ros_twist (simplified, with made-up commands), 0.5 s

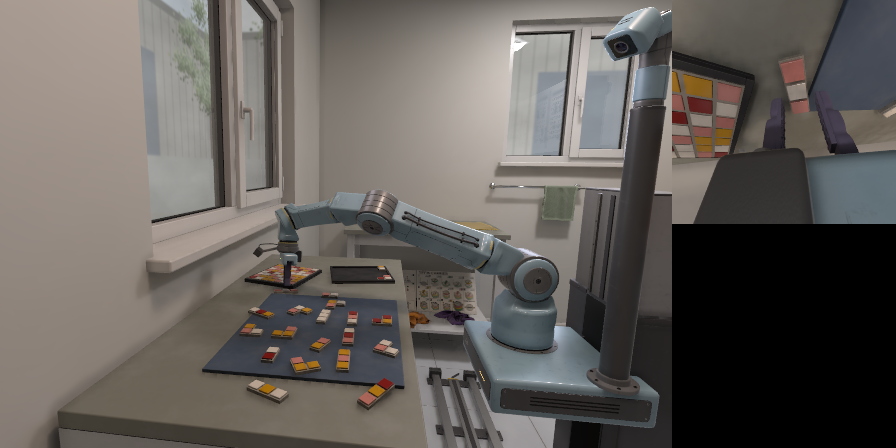R 724 -118 39, 1 17 -98, -37 91 16, 32. Base. Camera 413 978 386, 14 -98 -15, -99 -14 1

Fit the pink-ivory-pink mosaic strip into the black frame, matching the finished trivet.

twist: {linear: {x: 0.003, y: 0.006, z: -0.024}, angular: {x: 0.00, y: 0.00, z: 0.00}}
gripper: {position: 0.032}
cmd_vel: {linear: {x: 0.000, y: 0.000}, angular: {z: 0.000}}
